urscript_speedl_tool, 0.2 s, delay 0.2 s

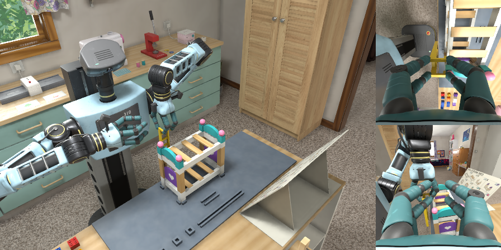R -183 558 814, 83 1 55, 55 4 -83, 24, tips 19 -20 131, 19 20 131, -19 20 131, -19 -20 131. L -116 644 928, -3 100 3, 64 4 -76, 27, tips 19 21 130, 19 -22 130, -19 -21 131, -19 22 131. Base. Camera 923, -2 57 82, 100 4 0

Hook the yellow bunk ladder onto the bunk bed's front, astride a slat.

speedl(in_tool([0.000, 0.000, 0.000, 0.00, 0.00, 0.00]), a=5) # right
rq_move(199) # right
set_thumb([0.000, 0.000, 0.000]) # right
set_index([0.000, 0.000, 0.000]) # right
set_middle([0.000, 0.000, 0.000]) # right
set_ring([0.000, 0.000, 0.000]) # right
speedl(in_tool([0.001, 0.049, 0.062, 0.00, 0.00, 0.00]), a=5) # left
rq_move(228) # left
set_thumb([0.000, 0.000, 0.000]) # left
set_index([0.000, 0.000, 0.000]) # left
set_middle([0.000, 0.000, 0.000]) # left
set_ring([0.000, 0.000, 0.000]) # left
set_base([0.000, 0.000, 0.00])
